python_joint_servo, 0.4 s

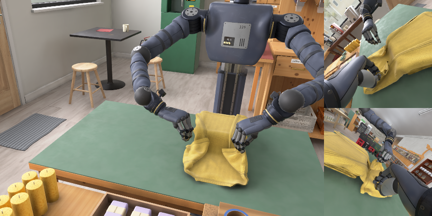R joints 57 36 -72 66 133 -52 -86, 590 -96 64, 6 44 -90, 12 89 44, 0, tips 13 44 122, 23 53 126, 2 52 126, -12 52 122, -28 54 109. L joints 60 31 -65 70 94 -62 -53, 606 108 76, 1 -5 -100, -21 98 -5, 0, tips 15 -48 120, 16 -61 126, 3 -54 123, -13 -52 122, -28 -54 109. Torso joints 696. Base. Camera 1445 77 583, -86 -28 -43, -32 95 3
right.servo_j([0.991, 0.627, -1.255, 1.152, 2.316, -0.903, -1.496])
right.gripper.move(0.000)
right.move_thumb(0.013, 0.044, 0.122)
right.move_index(0.023, 0.053, 0.126)
right.move_middle(0.002, 0.052, 0.126)
right.move_ring(-0.012, 0.052, 0.122)
right.move_little(-0.028, 0.054, 0.109)
left.servo_j([1.053, 0.541, -1.129, 1.221, 1.643, -1.082, -0.920])
left.gripper.move(0.000)
left.move_thumb(0.015, -0.048, 0.120)
left.move_index(0.016, -0.061, 0.126)
left.move_middle(0.003, -0.054, 0.123)
left.move_ring(-0.013, -0.052, 0.122)
left.move_little(-0.028, -0.054, 0.109)
torso.move(0.696)
base.move(0.000, 0.000, 0.000)

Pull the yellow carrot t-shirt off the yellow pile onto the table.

right.servo_j([0.933, 0.599, -1.197, 1.137, 2.366, -0.906, -1.563])
right.gripper.move(0.014)
right.move_thumb(0.014, 0.034, 0.124)
right.move_index(0.022, 0.061, 0.127)
right.move_middle(0.003, 0.059, 0.127)
right.move_ring(-0.012, 0.059, 0.122)
right.move_little(-0.028, 0.061, 0.109)
left.move_thumb(0.019, -0.070, 0.108)
left.move_index(0.019, -0.038, 0.117)
left.move_middle(0.004, -0.049, 0.120)
left.move_little(-0.027, -0.055, 0.109)
